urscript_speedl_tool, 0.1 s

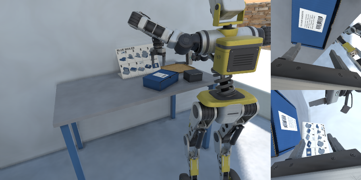R 307 364 1336, -94 7 33, -7 -100 3, 70. L 146 372 1246, 0 100 0, 71 0 -70, 91. Base. Camera 575, -3 42 91, 100 8 0

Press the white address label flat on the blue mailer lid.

speedl(in_tool([0.000, 0.000, 0.000, 0.00, 0.00, 0.00]), a=5) # right
rq_move(93) # right
speedl(in_tool([-0.027, 0.018, -0.024, 0.00, 0.00, 0.00]), a=5) # left
rq_move(43) # left
set_base([0.000, 0.000, 0.00])
